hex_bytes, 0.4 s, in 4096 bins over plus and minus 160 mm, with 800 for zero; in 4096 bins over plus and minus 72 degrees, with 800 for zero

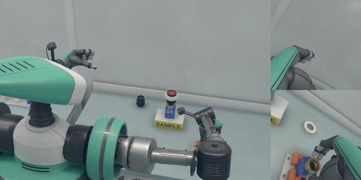R 305 1047 1165, 1 100 -2, 50 1 87, 42, tips 15 18 124, 23 75 126, 6 75 125, -10 40 64, -21 39 58. L -161 752 1302, 96 20 17, 17 1 -98, 96, tips 15 12 123, 21 -106 124, 4 -106 125, -13 -107 122, -28 -104 102. Base. Camera 1126, 1 57 82, 100 -1 0

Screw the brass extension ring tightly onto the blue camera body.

7F48037F77FE8004A19178008008008008008008008008008017F8814800800800800800800800800800000800800800800800800800800800800800800800800800800800800
